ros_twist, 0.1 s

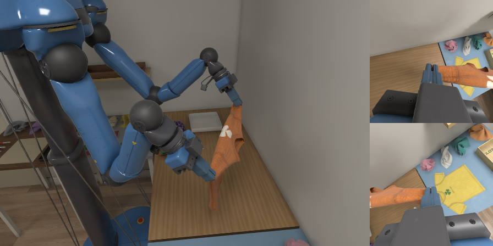R 426 -441 485, 61 -15 -77, -42 -89 -16, 2. L 644 -60 484, 47 -41 -78, -52 -85 13, 3. Camera 326 -835 895, 10 84 -53, 99 -14 -5

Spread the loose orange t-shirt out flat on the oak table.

right_twist: {linear: {x: 0.000, y: 0.000, z: 0.000}, angular: {x: 0.00, y: 0.00, z: 0.00}}
right_gripper: {position: 0.000}
left_twist: {linear: {x: 0.000, y: -0.001, z: 0.000}, angular: {x: 0.00, y: 0.00, z: 0.00}}
left_gripper: {position: 0.000}
